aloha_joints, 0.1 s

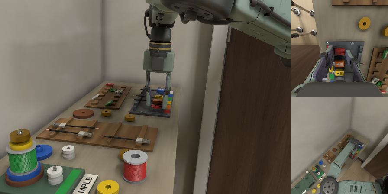R joints -55 105 88 130 77 82 8, 585 -71 41, 0 0 -100, 99 14 0, 35. Torso joints 618. Base. Camera 420 617 276, 27 -91 -30, -96 -29 4
[-0.957, 1.831, 1.539, 2.264, 1.348, 1.430, 0.133, 0.30, 0.618, 0.000, 0.000, 0.000]

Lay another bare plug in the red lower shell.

[-0.978, 1.840, 1.504, 2.260, 1.318, 1.451, 0.186, 0.17, 0.618, 0.000, 0.000, 0.000]
